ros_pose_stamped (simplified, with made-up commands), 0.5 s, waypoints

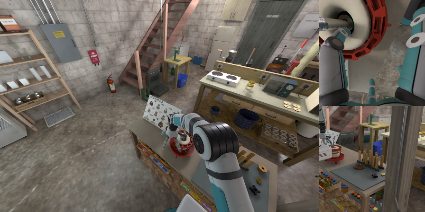R 441 484 164, 0 0 -100, -76 65 0, 157, tips 0 -86 146, 113 -36 129, 51 70 147, -51 70 147, -113 -37 129. Base. Camera 6 245 954, 57 49 -66, 65 -76 0
pose: {position: {x: 0.4405, y: 0.4838, z: 0.1641}, orientation: {x: 0.418, y: -0.908, z: 0.000, w: 0.002}}
gripper: {position: 0.1567}
thumb: {thumb_x: 0.0000, thumb_y: -0.0863, thumb_z: 0.1462}
index: {index_x: 0.1125, index_y: -0.0364, index_z: 0.1292}
middle: {middle_x: 0.0509, middle_y: 0.0699, middle_z: 0.1468}
ring: {ring_x: -0.0506, ring_y: 0.0699, ring_z: 0.1469}
little: {little_x: -0.1126, little_y: -0.0367, little_z: 0.1294}
base: {forward: 0.0000, left: 0.0000, turn_left: 0.000}

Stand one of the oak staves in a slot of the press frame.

pose: {position: {x: 0.4424, y: 0.4823, z: 0.1776}, orientation: {x: 0.418, y: -0.908, z: -0.001, w: 0.002}}
gripper: {position: 0.1563}
thumb: {thumb_x: 0.0000, thumb_y: -0.0855, thumb_z: 0.1474}
index: {index_x: 0.1124, index_y: -0.0364, index_z: 0.1294}
middle: {middle_x: 0.0503, middle_y: 0.0690, middle_z: 0.1469}
ring: {ring_x: -0.0500, ring_y: 0.0689, ring_z: 0.1469}
little: {little_x: -0.1124, little_y: -0.0365, little_z: 0.1300}
base: {forward: -0.0001, left: -0.0001, turn_left: 0.000}
